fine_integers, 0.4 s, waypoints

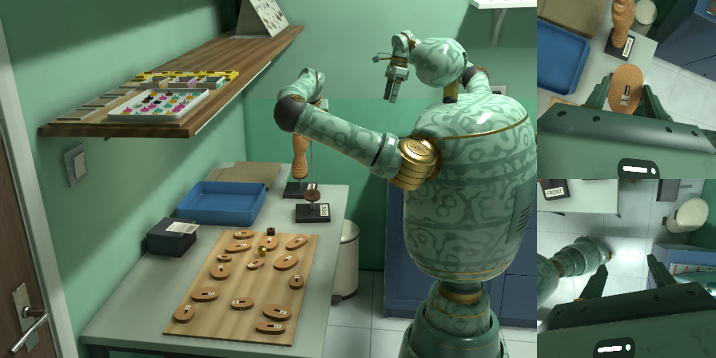R 481 -434 322, 11 23 -97, 70 -71 -9, 70. L 525 20 309, 30 -39 -87, -80 -60 -1, 55. Base. Camera -478 1397 843, 61 -70 -38, -77 -64 -5
48074,-43446,32214,-27418,-11040,-2887,6954,52486,1994,30949,25366,-12713,6770,5511,0,0,0

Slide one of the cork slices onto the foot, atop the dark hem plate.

48069,-43413,32225,-27421,-11041,-2886,6954,52257,2255,17703,23162,-11651,10080,5027,-7,-5,0
